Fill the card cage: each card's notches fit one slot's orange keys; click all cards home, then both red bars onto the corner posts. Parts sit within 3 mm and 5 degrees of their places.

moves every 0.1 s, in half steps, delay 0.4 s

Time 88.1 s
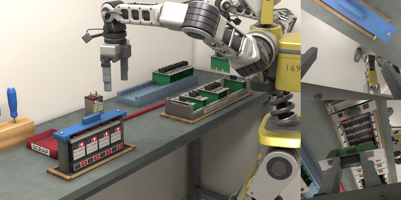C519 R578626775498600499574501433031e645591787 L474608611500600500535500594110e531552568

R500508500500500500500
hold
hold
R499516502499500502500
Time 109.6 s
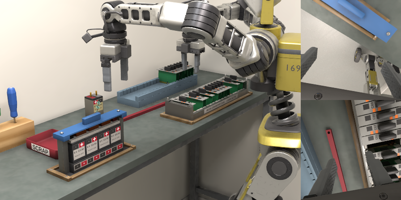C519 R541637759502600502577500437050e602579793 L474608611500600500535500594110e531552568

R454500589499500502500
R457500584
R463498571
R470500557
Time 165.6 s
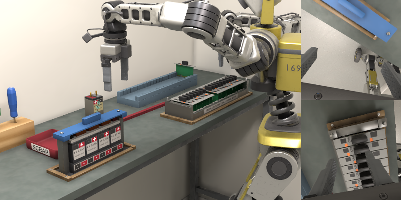C519 R583639784503600504577500436050e653595783 L474607611500600500535500594110e531552568

R421500582499500502500
R422500580e413474513
R428502577501500503500
R438500567
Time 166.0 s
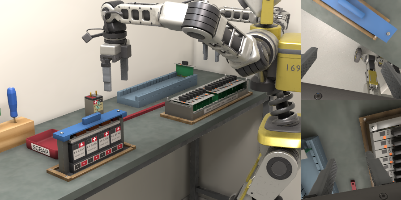C519 R567636801501600501577500436050e637589790 L474607611500600500535500594110e531552568

R452502552
R465500539
R478502526
R490502512
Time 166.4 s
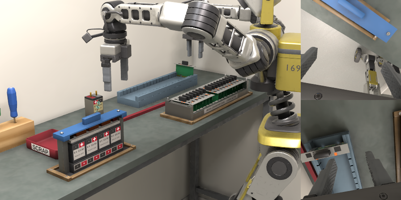C519 R550636818500600500577500436050e618584794 L474607611500600500535500594110e531552567

R498500503500500500500
R500500500
hold
R500504500
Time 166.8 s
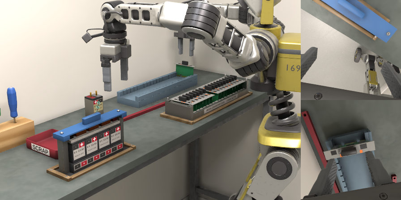C519 R542636826500600500577500436050e606583794 L474607611500600500535500594110e531552567

R498520499
R499536497
R499544497
R498542499
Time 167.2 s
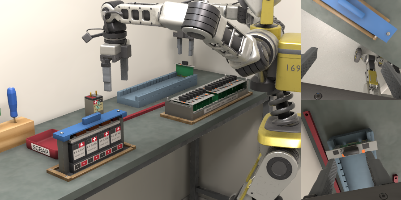C519 R542636827500600500577500436050e606583793 L474607611500600500535500594110e531552568

R500532500
R500520500
R500508500
hold
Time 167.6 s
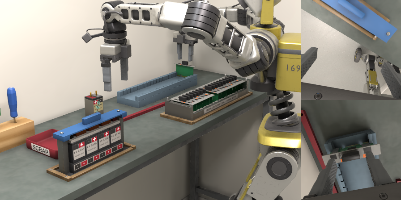C519 R541643826500600500577500436050e606585794 L474607611500600500535500594110e531552568

hold
R500500500500498500460
R500500500500498500460
R500500500500500500465
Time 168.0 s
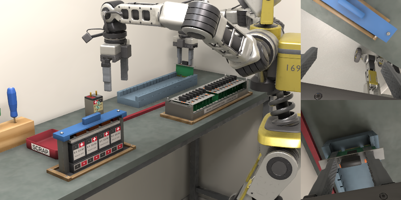C519 R541647826500600500577500436050e605586794 L474607611500600500535500594110e531552568

hold
R500486500
R501460498
R511432490
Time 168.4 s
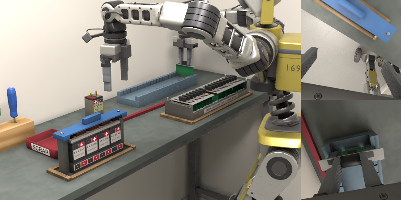C519 R541647826500600500578500437031e605586794 L474607611500600500535500594110e531552568

R527416477
R543418459
R552434438
R545458420
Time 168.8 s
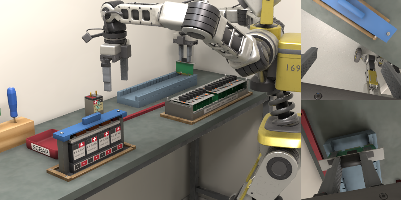C519 R542642826500600500577500437031e606585794 L474607611500600500535500594110e531552568

R530480403499500497500
R515496393
R508502388501500498500
R505504389502500497500
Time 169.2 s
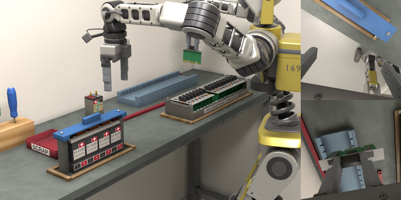C519 R551626816499600501577501437031e617583794 L474607611500600500535500594110e531552568

R504504388e493492500
R504506388499500497500e483488501
R504506388501502498500e476482501
R504506388
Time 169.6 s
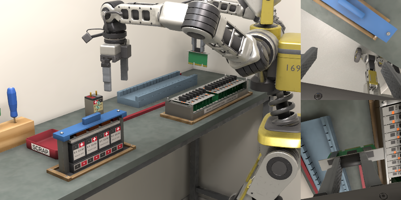C519 R554625793501600502577501437031e624584793 L474607611500600500535500594110e531552568

R504504388499500497500
R504506391499500497500
R503506397
R503514411
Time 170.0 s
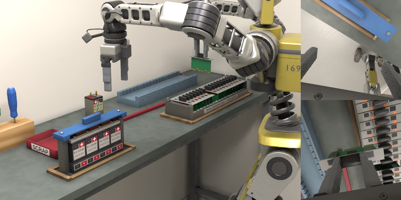C519 R555626770502600504577501436031e621582793 L474607611500600500535500594110e531552568

R503524430
R501528455
R500526478
R500518493
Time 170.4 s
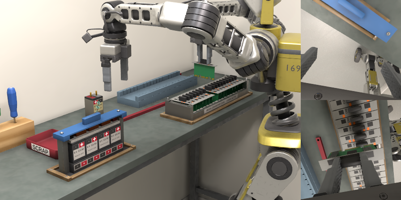C519 R556627748503600505577501436031e609578793 L474607611500600500535500594110e531552568

hold
R500502500
hold
hold
